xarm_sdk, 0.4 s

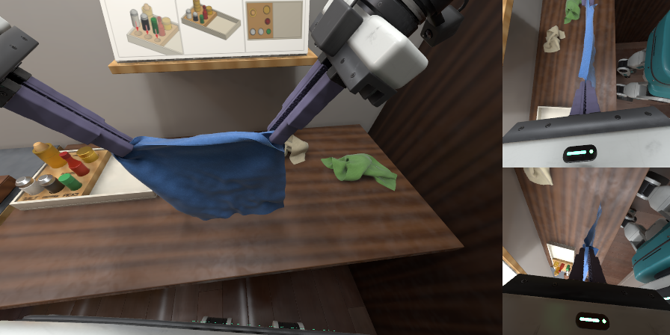R 385 -27 1122, 6 48 -87, -97 -17 -16, 10. L 344 210 1121, 22 -44 -87, -95 -32 -8, 2. Base. Head 3 49. Camera 148 4 1304, 66 3 -75, 5 -100 0
right.set_servo_cartesian([385.2, -27.4, 1122.4, -169.9, 27.4, -75.6])
right.set_gripper_position(66)
left.set_servo_cartesian([343.8, 210.2, 1121.3, -174.8, -29.3, -74.1])
left.set_gripper_position(14)
base.move(0.0, 0.0, 0.0)
head.move(3.0, 48.7)

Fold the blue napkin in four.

right.set_servo_cartesian([384.3, -27.4, 1134.7, -169.0, 28.8, -75.2])
right.set_gripper_position(38)
left.set_servo_cartesian([343.1, 210.4, 1134.1, -174.1, -30.4, -74.7])
left.set_gripper_position(0)
base.move(0.0, -0.1, 0.0)
head.move(2.9, 48.6)
